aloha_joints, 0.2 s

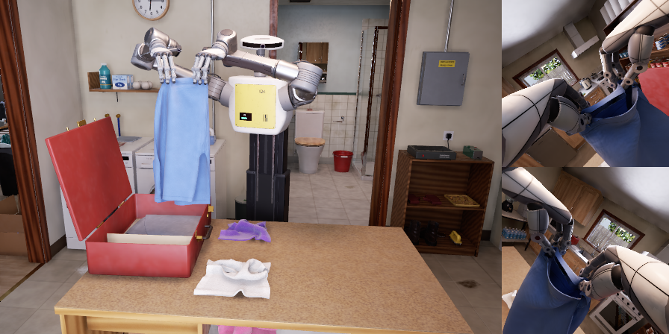R joints 105 70 -78 107 91 -40 32, 706 -121 649, 26 27 -93, 73 58 37, 0, tips 19 51 132, 28 64 137, 7 63 137, -12 53 131. L joints 96 39 -58 110 47 -97 82, 677 -11 647, 38 -6 -93, -93 2 -38, 0, tips 19 -53 130, 27 -65 136, 7 -64 136, -11 -57 132. Torso joints 864. Base. Camera 1972 680 729, -90 -34 -27, -36 93 1
[1.670, 0.688, -1.010, 1.925, 0.825, -1.687, 1.440, 0.00, 0.019, -0.053, 0.130, 0.027, -0.065, 0.136, 0.007, -0.064, 0.136, -0.011, -0.057, 0.132, 1.831, 1.227, -1.369, 1.862, 1.587, -0.693, 0.557, 0.00, 0.019, 0.051, 0.132, 0.028, 0.064, 0.137, 0.007, 0.063, 0.137, -0.012, 0.053, 0.131, 0.864, 0.000, 0.000, 0.000]

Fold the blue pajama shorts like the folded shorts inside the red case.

[1.670, 0.689, -1.009, 1.926, 0.826, -1.689, 1.440, 0.00, 0.022, -0.081, 0.114, 0.021, -0.039, 0.124, 0.006, -0.050, 0.129, -0.011, -0.056, 0.132, 1.832, 1.228, -1.368, 1.863, 1.589, -0.694, 0.555, 0.00, 0.023, 0.085, 0.111, 0.020, 0.036, 0.124, 0.005, 0.047, 0.128, -0.012, 0.053, 0.131, 0.864, 0.000, 0.000, 0.000]
